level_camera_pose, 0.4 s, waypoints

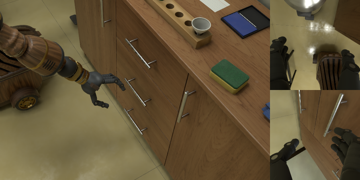R -48 1060 781, 71 70 -1, 57 -57 59, 80, tips 0 -49 145, 23 52 146, 0 49 147, -23 48 147. L -372 955 1640, 0 100 0, 52 0 -85, 126, tips 0 76 145, 23 -74 147, 0 -74 147, -23 -74 147. Camera 1186, 3 79 61, 100 -4 0
R488765445571570499557443559080t500500500i500500500m500500500r500500500 L407739660500600500552500415126t500500500i500500500m500500500r500500500

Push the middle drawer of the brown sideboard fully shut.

R483765442571570499557443558081i500496501
